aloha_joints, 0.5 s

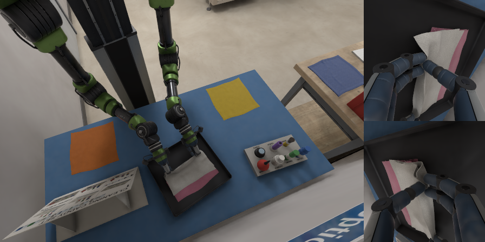R joints -23 -4 96 -47 -34 -127, 580 -86 866, 49 -1 -87, -87 6 -49, 0, tips 0 -7 143, 12 7 145, -12 7 145. L joints -25 -3 95 -49 -35 -124, 580 75 867, 49 0 -87, 87 7 49, 0, tips 0 6 143, 12 -6 145, -12 -7 146. Torso joints 688. Base. Camera 787 -106 1738, -41 23 -88, 53 85 -3
[-0.431, -0.058, 1.660, -0.859, -0.609, -2.163, 0.00, 0.000, 0.006, 0.143, 0.012, -0.006, 0.145, -0.012, -0.007, 0.146, -0.406, -0.065, 1.669, -0.826, -0.592, -2.211, 0.00, 0.000, -0.007, 0.143, 0.012, 0.007, 0.145, -0.012, 0.007, 0.145, 0.688, 0.000, 0.000, 0.000]

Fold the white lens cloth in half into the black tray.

[-0.445, -0.081, 1.649, -0.924, -0.592, -2.087, 0.00, 0.000, 0.003, 0.142, 0.012, -0.004, 0.144, -0.012, -0.003, 0.144, -0.418, -0.093, 1.659, -0.895, -0.568, -2.134, 0.00, 0.000, -0.004, 0.142, 0.012, 0.004, 0.144, -0.012, 0.005, 0.144, 0.688, 0.000, 0.000, 0.000]
